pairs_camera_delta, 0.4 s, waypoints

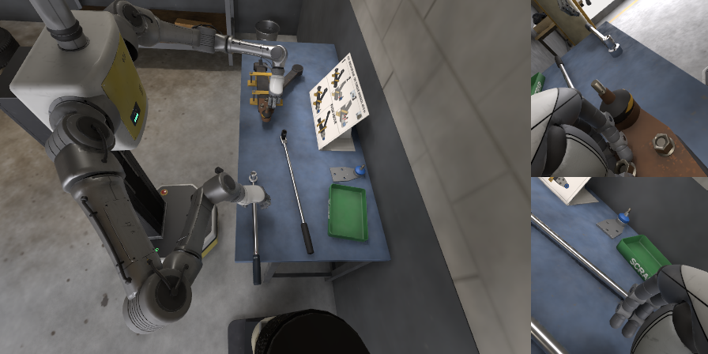R -48 98 956, -7 49 87, 97 -19 18, 43, tips 14 21 134, 25 81 135, 7 80 136, -11 81 131. L 31 -376 1291, -8 49 87, 2 -87 49, 8, tips 17 -39 133, 25 -66 134, 6 -62 134, -11 -44 64. Base. Camera 1025, 7 -50 -87

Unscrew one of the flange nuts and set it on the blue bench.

R: position x=-1 y=-1 z=+0 grip=+1 thumb thumb_x=+0 thumb_y=-1 thumb_z=+0 middle middle_x=+0 middle_y=+0 middle_z=+0 ring ring_x=+0 ring_y=+0 ring_z=+0 | L: position x=-3 y=+0 z=-1 rotation rx=+3.5 ry=-26.3 rz=-46.6 grip=-8 thumb thumb_x=+2 thumb_y=-25 thumb_z=-10 index index_x=-2 index_y=+10 index_z=-3 middle middle_x=+0 middle_y=+11 middle_z=-5 ring ring_x=+0 ring_y=-1 ring_z=-3 | base forward=+0 left=+0 turn_left=+0.0
